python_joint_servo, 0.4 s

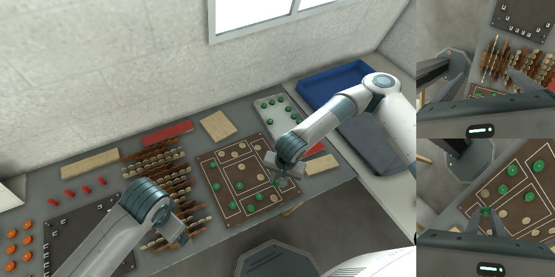R joints 89 23 -97 125 -92 88 -28, 427 -57 66, -6 -7 -100, 76 64 -9, 28. L joints 113 73 -97 135 105 -96 -3, 405 361 217, 0 0 -100, 90 43 0, 128. Torso joints 719. Base. Camera 245 292 880, 50 -19 -85, -41 -91 -3
right.servo_j([1.545, 0.398, -1.692, 2.176, -1.598, 1.528, -0.496])
right.gripper.move(0.028)
left.servo_j([1.974, 1.273, -1.687, 2.348, 1.841, -1.679, -0.047])
left.gripper.move(0.128)
torso.move(0.719)
base.move(0.000, 0.000, 0.000)

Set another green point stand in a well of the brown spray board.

right.servo_j([1.486, 0.316, -1.738, 2.213, -1.662, 1.501, -0.371])
right.gripper.move(0.018)
left.servo_j([1.970, 1.272, -1.689, 2.351, 1.835, -1.674, -0.044])
torso.move(0.722)
